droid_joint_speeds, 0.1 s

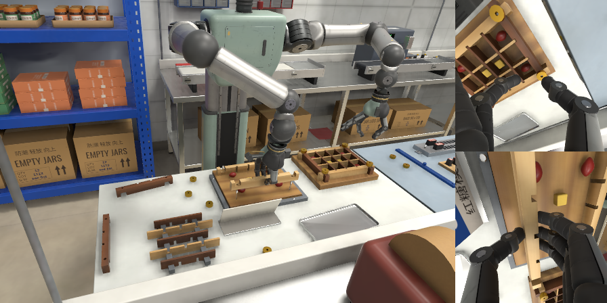R joints 98 8 -121 88 -64 25 -11, 462 -33 100, -28 0 -96, -96 1 28, 12, tips 0 -17 145, 23 14 146, 0 13 146, -23 14 147. L joints 132 85 -138 120 -83 0 -5, 378 454 171, 0 0 -100, 62 78 0, 28, tips 0 24 145, 23 -101 131, 0 -22 147, -23 -103 129. Torso joints 784. Base. Camera 1252 -458 713, -81 29 -50, 31 95 4

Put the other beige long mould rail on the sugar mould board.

[-0.01, 0.00, 0.00, 0.02, 0.01, -0.02, 0.01, 1.00, 0.000, 0.000, 0.000, 0.000, 0.000, 0.000, 0.000, 0.000, 0.000, 0.000, 0.000, 0.000, 0.00, 0.00, 0.00, 0.01, 0.00, 0.00, 0.01, 0.78, 0.000, 0.000, 0.000, 0.000, 0.000, 0.000, 0.000, 0.000, 0.000, 0.000, 0.000, 0.000, 0.000, 0.000, 0.000, 0.00]
